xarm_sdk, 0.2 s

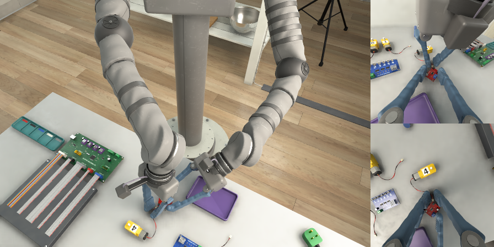R 719 -35 15, 20 -16 -97, -62 -78 0, 10. L 690 7 22, 46 -76 -45, -85 -52 0, 31. Camera 957 89 724, -61 -8 -79, -11 99 -1
right.set_servo_cartesian([718.7, -35.4, 15.4, -179.8, -14.9, -38.7])
right.set_gripper_position(67)
left.set_servo_cartesian([689.6, 7.0, 22.1, 179.8, -63.3, -58.5])
left.set_gripper_position(210)

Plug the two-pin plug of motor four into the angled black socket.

right.set_servo_cartesian([718.5, -35.6, 14.5, -179.8, -14.9, -38.7])
right.set_gripper_position(88)
left.set_servo_cartesian([689.7, 7.0, 21.2, 179.9, -63.3, -58.6])
left.set_gripper_position(0)
